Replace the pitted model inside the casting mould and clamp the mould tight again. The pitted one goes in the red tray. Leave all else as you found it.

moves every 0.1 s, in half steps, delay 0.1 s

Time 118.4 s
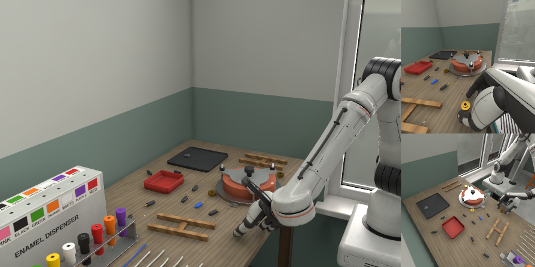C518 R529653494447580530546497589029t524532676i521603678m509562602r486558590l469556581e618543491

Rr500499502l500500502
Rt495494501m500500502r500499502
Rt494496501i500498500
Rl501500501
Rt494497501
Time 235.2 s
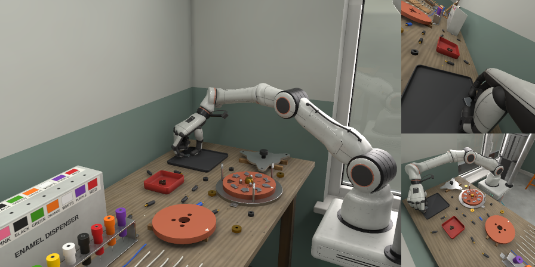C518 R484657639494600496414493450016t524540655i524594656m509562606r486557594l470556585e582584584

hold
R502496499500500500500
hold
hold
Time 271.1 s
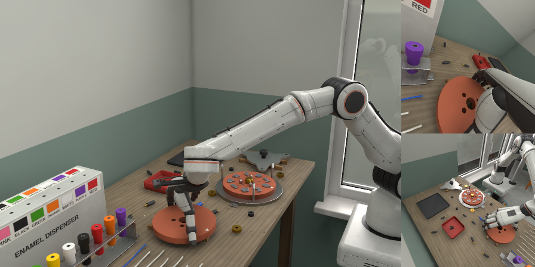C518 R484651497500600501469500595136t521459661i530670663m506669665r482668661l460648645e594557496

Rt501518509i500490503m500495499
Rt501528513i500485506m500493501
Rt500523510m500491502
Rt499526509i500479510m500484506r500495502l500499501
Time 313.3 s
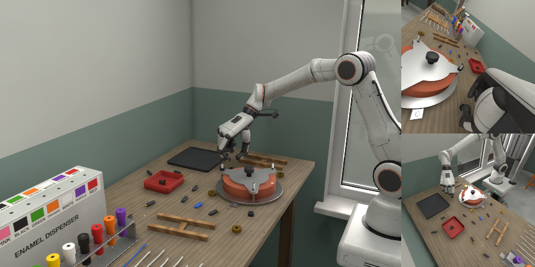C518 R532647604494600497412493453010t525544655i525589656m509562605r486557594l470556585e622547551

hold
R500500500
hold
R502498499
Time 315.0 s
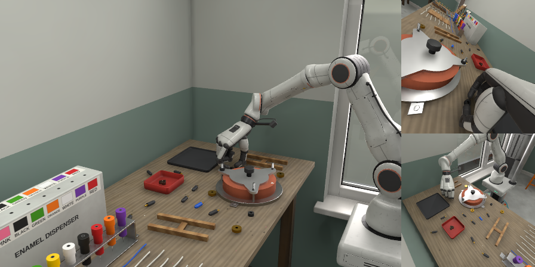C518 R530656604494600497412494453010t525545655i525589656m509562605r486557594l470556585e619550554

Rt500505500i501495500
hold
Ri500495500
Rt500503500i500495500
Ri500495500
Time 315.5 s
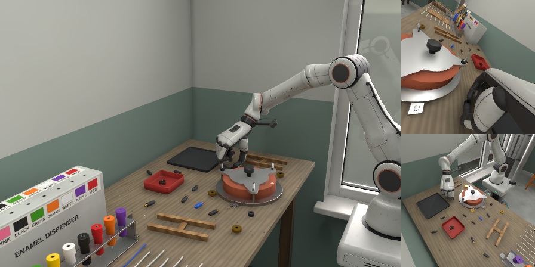C518 R530656604494600497412494453003t525549655i526584656m509562605r486557594l470556585e619550553

Rt500498500i500499500
Rt500503498i501496497m500500499r500500498l500500499
Rt501508495i502492494m500500495r500500496l500500496
Rt501514493i502486493r500500496l501500496
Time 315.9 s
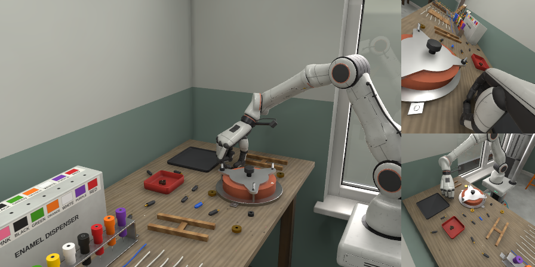C518 R530656604494600497412494453002t525549655i526582656m509562604r486557593l470556584e619550553

Rt501514494m500500495r500500496l501501496
Rm500500496r500500496l501501496
Rm500500496r500500496
Rm500500496r500501496l500501497
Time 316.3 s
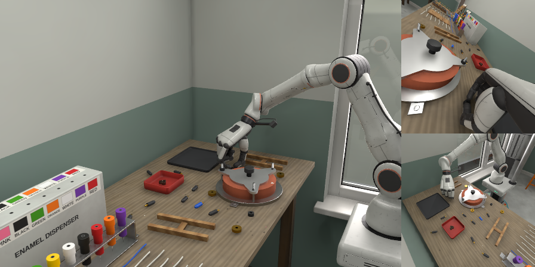C518 R530656604494600497412493453002t525549655i526582657m509562598r486557588l470557579e619550553

Rm500500496r499501496l500501497
Rm500500496r499501496l500501497
Rm500500496r499501496l500501497
hold
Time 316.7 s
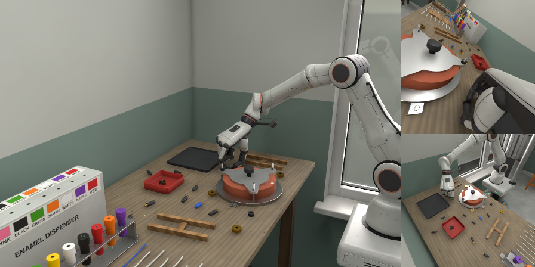C518 R530656604494600497412494453002t525549655i526582657m509562593r486558583l469558575e619550553

Rm500501497r500502498l500501498
hold
hold
R505486497m500501499r500502499
R511472491
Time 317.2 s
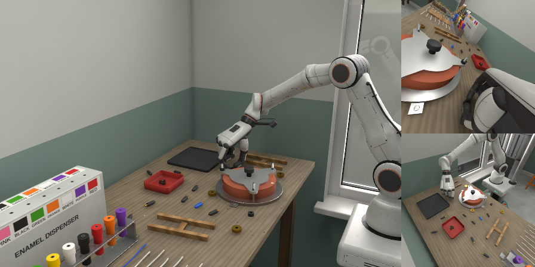C518 R530656604494600497412494453003t525548655i526582657m509563589r486560580l469559573e619549553

R526464480
R541462467
R555458456
R564456451499498498500
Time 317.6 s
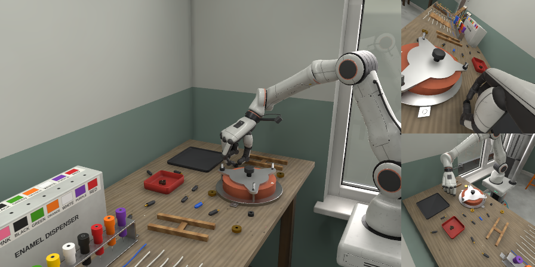C518 R537649599494600497412493453003t525548655i526582657m509564589r486561580l469559572e627543545

R569460448
R570460445499498498500
R568462446
R564466451
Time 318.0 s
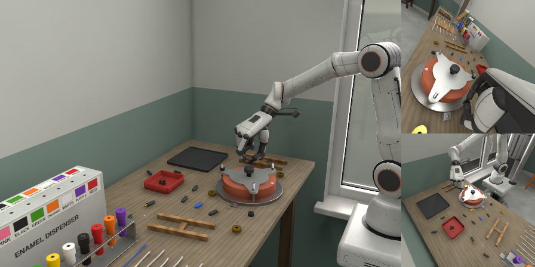C518 R549641589494600498412493452003t525548655i526582657m509564589r486561580l469559572e636538534

R554472457496498498500
R544478465
R532486476498498497500
R520490483
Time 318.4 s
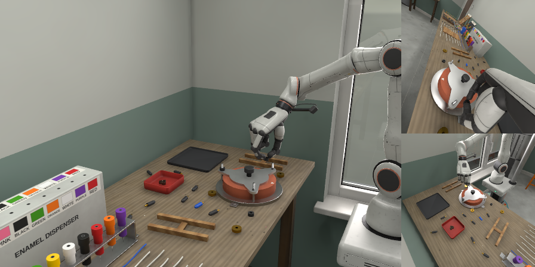C518 R562635579494600498413493452003t525548655i526582657m509564589r486561580l469559572e646535521

R509494492
hold
hold
hold
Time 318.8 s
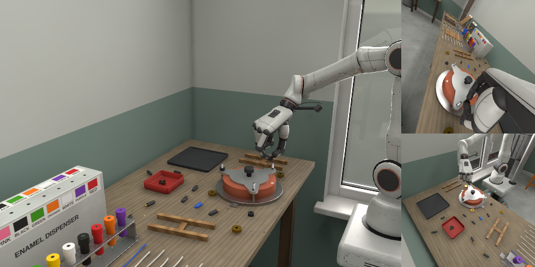C518 R564634578494600497413494451003t525548655i526582657m509564589r486561580l469559572e647534520

hold
hold
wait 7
R507500489
R512500481
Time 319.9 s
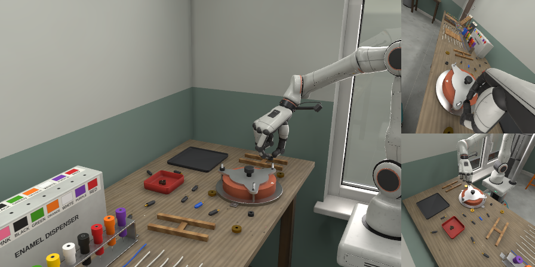C518 R563634578495600497413494451003t525548655i526582657m509564589r486561580l469559572e646534520

R510502482
R507504491
R502506496
R502506499
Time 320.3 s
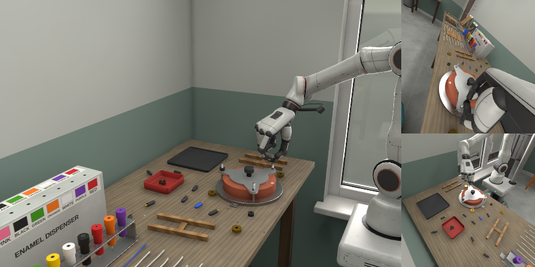C518 R565635575495600497413494451003t525548655i526582657m509564589r486561580l469559572e648534518

R500504500
R500504500t501515493i502487494
R500504500
R502504499
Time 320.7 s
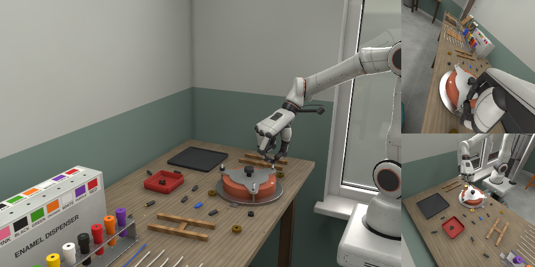C518 R565636574495600497413494451003t525549655i525582657m509564589r486561580l469559572e648534518

hold
hold
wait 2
R500500500
R498500501
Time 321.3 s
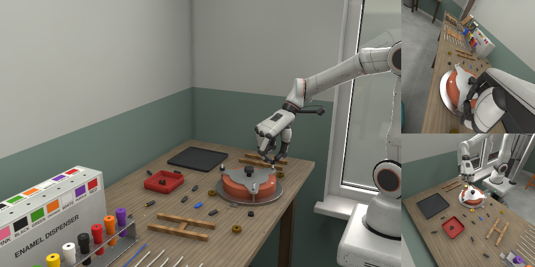C518 R565637574495600497413494451003t524549655i525582658m509564589r486561580l469559572e648534518

hold
hold
hold
R502506499
R502510499
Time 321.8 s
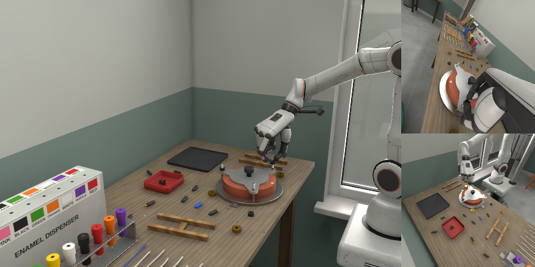C518 R565637575495600497413494451003t524549655i525582658m509564589r486561580l469559572e647534519

R502514499
R501512502
R500512500
R502510499
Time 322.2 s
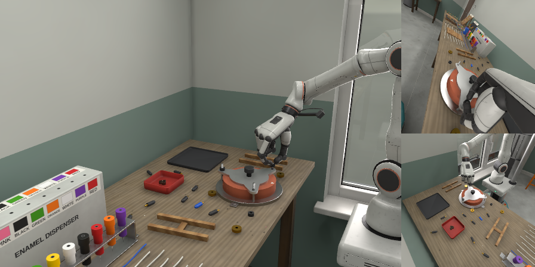C518 R565640575495600497413494451003t524549655i525582658m509564589r486561580l469559572e647534520

R502510499
R500508500
R500506500
R502504499i503486492
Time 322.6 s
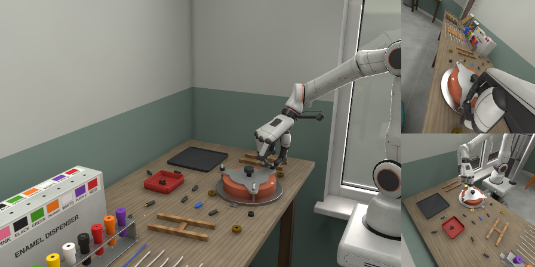C518 R565642575495600497413494451003t524549655i525582658m509564589r486561580l469559572e646534521

hold
hold
R500500500
hold
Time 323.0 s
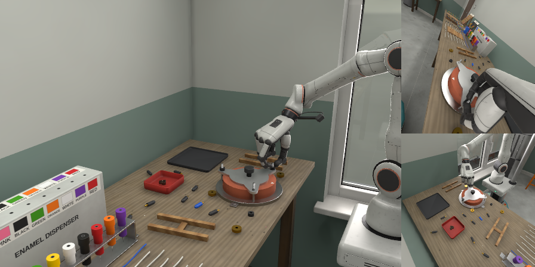C518 R565642574495600497413494451003t524549655i526582658m509564589r486561580l469559572e646534521

Rt501510495i502489494
Rt500503498i500496498
Rt500499500i500501500
Rt500498500i500502500
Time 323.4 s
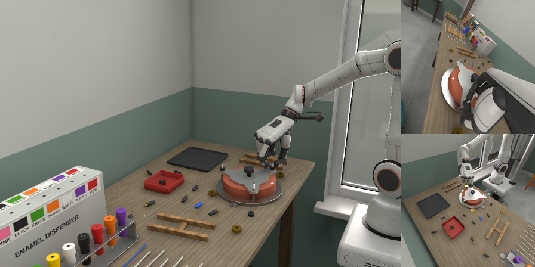C518 R565642575495600497413494451003t524549655i525582658m509564589r486561580l469559572e646534521

Rt500498500i500503500
Rt500497500i499505500m500499504r500499502l500499502
Rt500499500i499503499m500499508r500500505l501496504
Rm500499508r500498505l501497507
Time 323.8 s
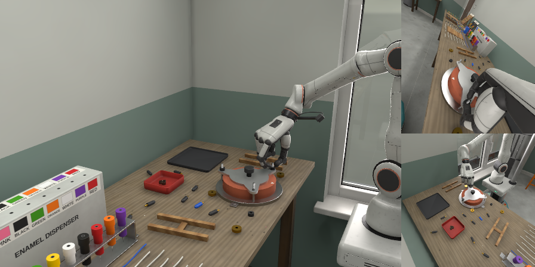C518 R565642575495600497413494451007t524546655i525587657m509563592r486560582l469558574e646534521

Rm499500509r500497509l501499504
Rm500500503l501500503
Rm500500503r500499507l501500502
Ri500499500m500500503r500500503l500500502
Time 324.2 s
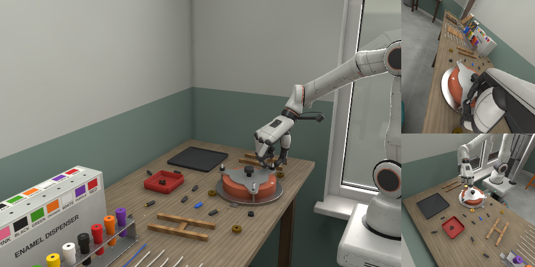C518 R565642575495600497413494451007t524547655i525587657m509563599r486557591l470556579e646534521

Rr500500503l500500502
Rm500500503l500500502
Rm500500503l500500502
R502496499t500498500i500502500l500500503
R502480499m500500502
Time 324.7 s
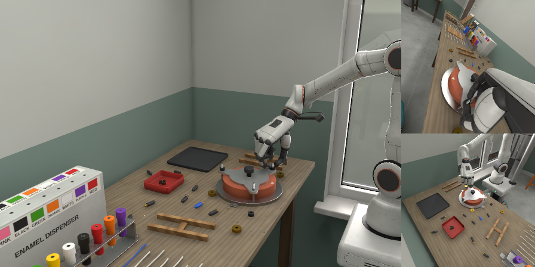C518 R565642575495600497413494451007t524547655i525587657m509562604r486557594l469556582e646534521

R500464496l501500502
R491460480500498500500
R482468457500494500500
R471474436500492500500
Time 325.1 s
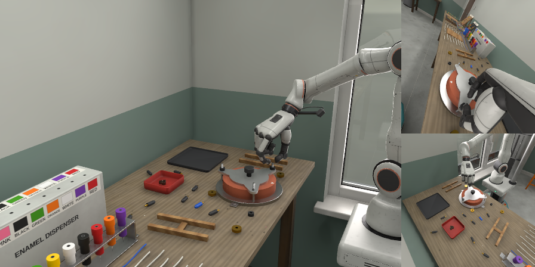C518 R564637573495600497413494451010t524545655i525589657m509562605r486557594l470556585e648534518

R464478419500492500500
R461484409498490501500
R460492408498490501500
R459498410498490501500
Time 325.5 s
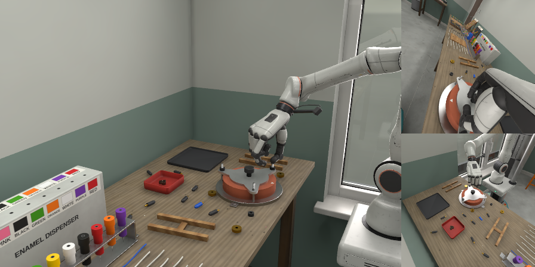C518 R556632554495600497417495444010t524545655i525589657m509562605r486557594l470556585e654534511

R461506409498490501500
R461514409499490503500
R460524412498490504500
R464536419498492504500
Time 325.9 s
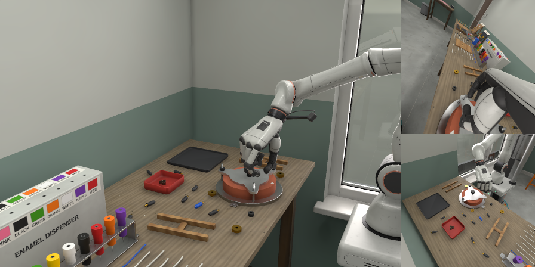C518 R547634534496600497422495438010t524545655i525589657m509562605r486557594l470556585e654534512

R471546431497494502500
R481552451497496502500
R488552472499496503500
R495542487
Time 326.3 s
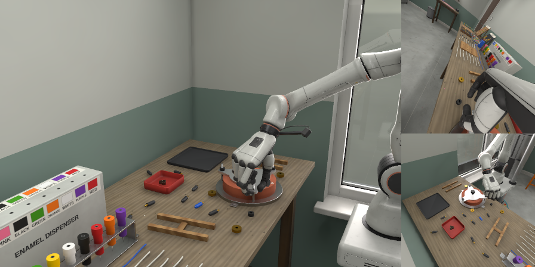C518 R541642522497600496424495435010t524545655i525589657m509562605r486557594l470556585e650534514

R498528497
R501512502
hold
hold
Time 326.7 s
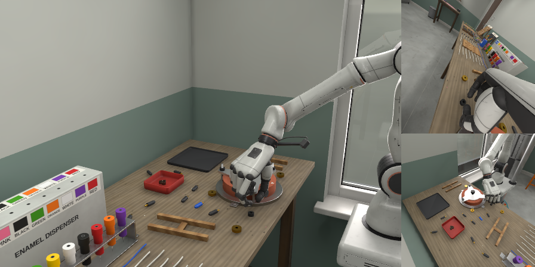C518 R540649520496600496425495434010t524545655i525589657m509562605r486557594l470556585e647534516

hold
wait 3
R494512490
R489526481
R494534485
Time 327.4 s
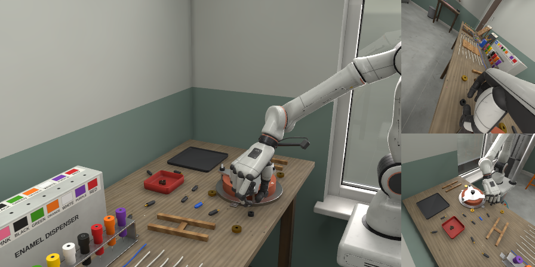C518 R539650519495600496425494434010t524545655i525589657m509562605r486557594l470556585e646534516

R500532496
R501520502
R501506502
hold
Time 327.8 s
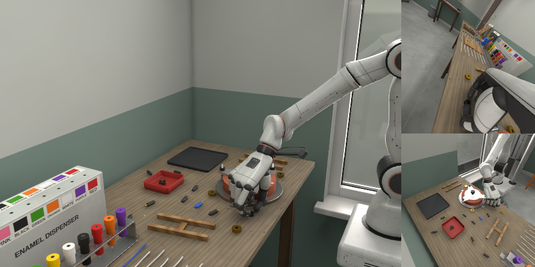C518 R538657517496600496425494434010t524545655i525589657m509562605r486557594l470556585e642535517

hold
Rt500506500i500494500
hold
hold
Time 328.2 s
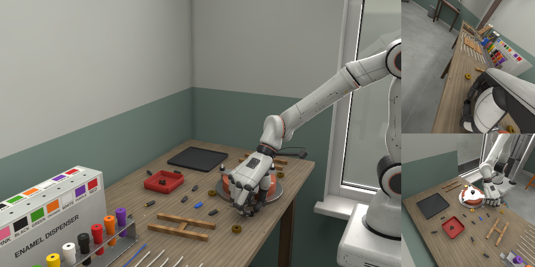C518 R538656517496600496425494434006t524547655i525586657m509562605r486557594l470556585e642535517

Rt500503500i501494500
Rt500498499i500498499
Rt501503497i501494496m500500498r500500498l500500498
Rt501508495i502490494m500499495r500500496l500500496
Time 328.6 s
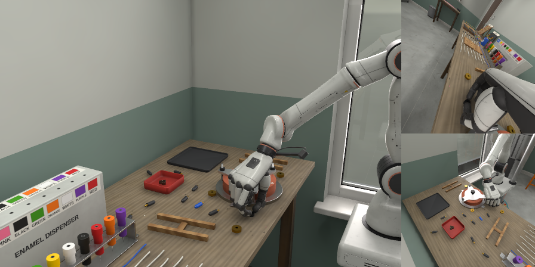C518 R538656517496600496425494434002t524549655i525583657m509562605r486557594l470556585e642535517

Rt502513494i503488493l501500496
Ri502489494m500500495r500500496l501501496
Rt501514494i502487494m500500495r500500496l501501496
Rr499500496
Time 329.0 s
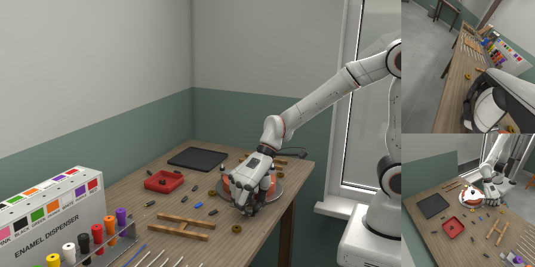C518 R538656517496600496425494434002t525549654i526582656m509561600r486557590l470556580e642535517

Rm500500496r499501496l500501497
Rm500500496r500501496l500501497
hold
Rm500501496r500501496l500501497
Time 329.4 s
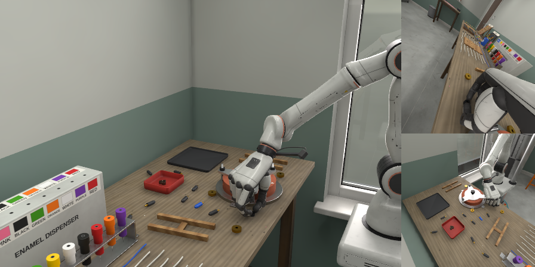C518 R538656517496600496425494434002t524549655i526582657m509562594r486558585l470558576e642535517

hold
hold
R501480502m500501498r499502498l500501499
R502458503
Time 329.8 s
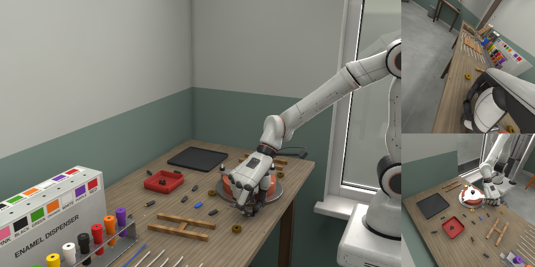C518 R538656517496600496425494434003t524549655i525582657m509563590r486558581l469559573e643535517

R503436512
R503424524500502500500
R503422545
R503426561499502498500
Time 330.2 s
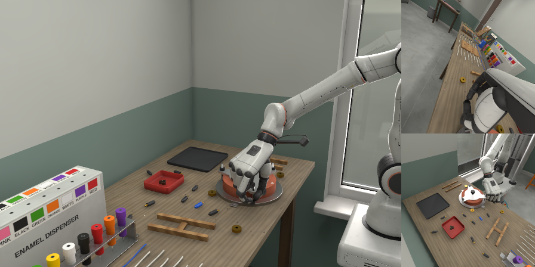C518 R539642521495600497424494435003t524549655i525582657m509564589r486560580l469560573e650534514

R504448567499504498500
R504470562
R504494546
R502508527
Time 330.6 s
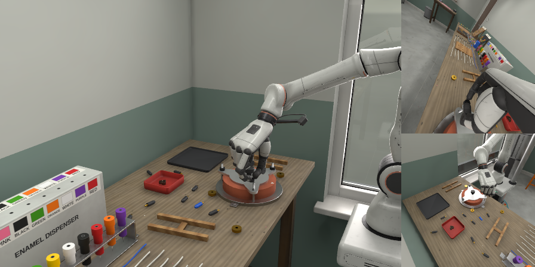C518 R539632534495600496423493436003t524549655i525582657m509564589r486560580l469560573e649534515

R502510511
R502502503500502500500
hold
hold
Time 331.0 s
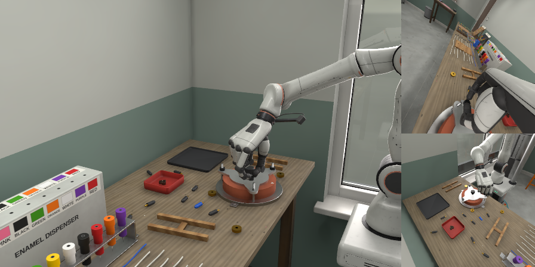C518 R540634536495600496423494437003t524549655i525582657m509564589r486560580l469560573e648534516

R500500500
hold
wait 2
R509500492
R517500485
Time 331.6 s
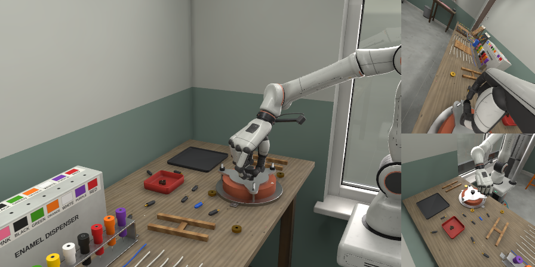C518 R540634536495600496423494437003t524549655i525582657m509564589r486560580l469560573e648534515

R514502487
R508504493
R503506498
R503506501
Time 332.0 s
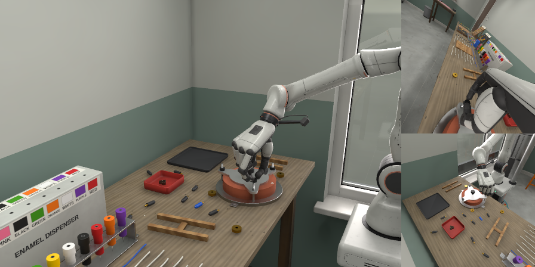C518 R542635534495600496423494437003t524549655i525582657m509564589r486560580l469560573e650534514

hold
R501504502
R502504499
R502504499
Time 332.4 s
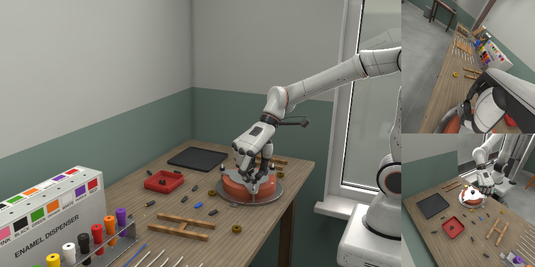C518 R542636534495600496423494437003t524549655i525582657m509564589r486560580l469560573e650534515

hold
R501500502
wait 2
R502504499
R502510499
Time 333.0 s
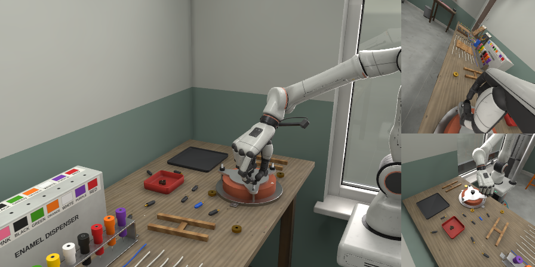C518 R542637534495600496423494437003t524549655i525582657m509564589r486560580l469560573e650534515

R503514501
R501514502
R501512502
R503510501
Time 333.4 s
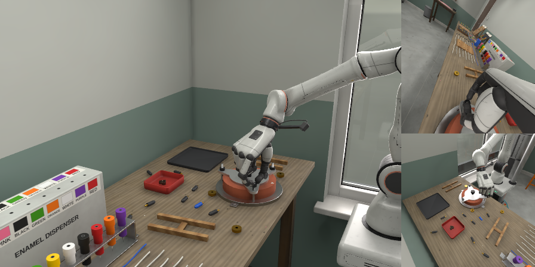C518 R542640534495600496423494437003t524549655i525582657m509564589r486560580l469560573e648534515

R503510501
R500510500
R500508500
hold
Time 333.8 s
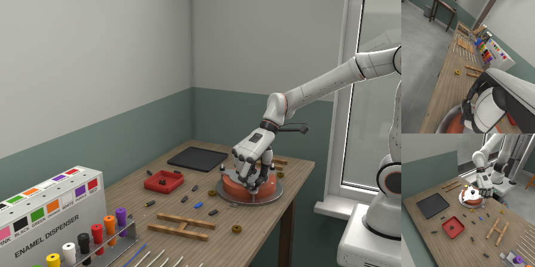C518 R542642534495600496423494437003t524549655i525582657m509564589r486560580l469560573e647534516

R503500501
hold
hold
Rt502511495i502490495r500501499
Rt501504498i501497498
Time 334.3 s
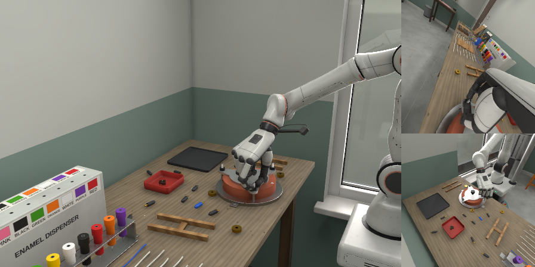C518 R542642534495600496423494437003t524549655i525582657m509564589r486560580l469560573e647534516

Rt500499500i500501500r500499500
Rt500498500r500499500
Rt500497500i500502500
Rt500497500i499504500m500500502r500500501l500499501
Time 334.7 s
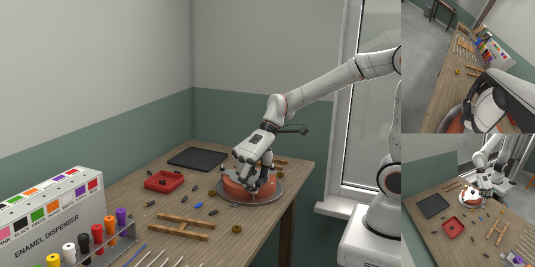C518 R542642534495600496423494437005t524547655i526583657m509564589r486559580l469560573e647534516

Rt500499500m500499508r500500505l501497504
Rr500499505l502496506
Rm499500509r500498509l501499506
Ri500500499m499500508l500499503
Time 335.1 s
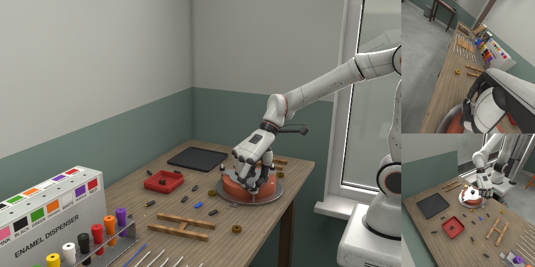C518 R542642534495600496423494437007t524546655i525587657m509563597r486558586l470556578e647534516

R500494500m500500503r500500505l500500502
R502474499m500500503r500500503l500500502
R503458501m500500503r500500503l501500502
R503468501r500500503l501500502
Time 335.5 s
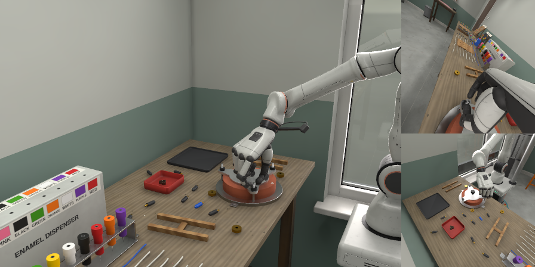C518 R542638534495600496423494437007t524546655i525587657m509562602r486557592l469556581e650534515

R500488500m500500503r500500502l501500502
R500498500l500500502
Rl500500502
Ri500500501
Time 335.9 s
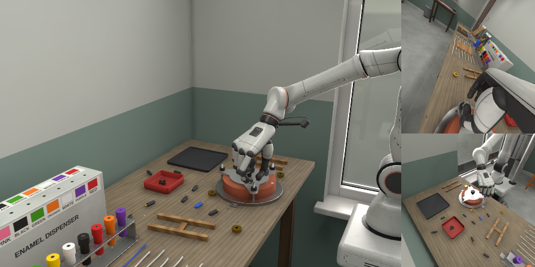C518 R542636534495600496423494437007t524546655i525587657m509562605r486557594l469556584e650534514

Rt500496506i499505507m499500506
Rt500480518i498524519m498507532
Rt500458522i501544521m497539562
Rt499452515i507551511m498575563
Rt498458503i506535501m501571539l501499501
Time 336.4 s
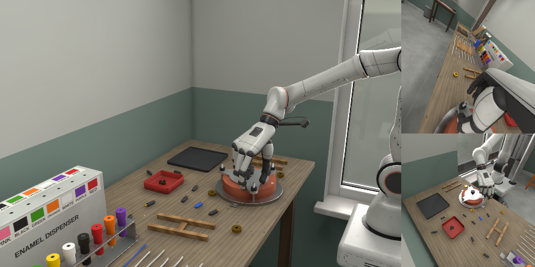C518 R542636534495600496423494437085t524508677i526632679m506596667r486557594l469556584e650534514

Rt497477498i508512499m503550511
Rt498489498i505505499m503522501
hold
Ri501503499
